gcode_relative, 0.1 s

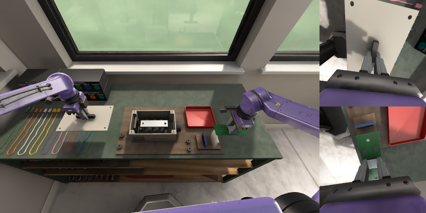R 409 -380 157, 1 1 -100, 100 -10 1, 27. L 537 319 180, 0 0 -100, 100 -9 0, 13. Base. Head -6 52. Camera 126 -8 727, 62 -6 -78, -10 -100 0

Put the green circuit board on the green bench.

T1 G91 G1 X-5.9 Y-18.6 Z-10.7 A0.0 B0.0 C0.0 S21.1
T2 G91 G1 X0.0 Y0.0 Z0.0 A0.0 B0.0 C0.0 S7.4
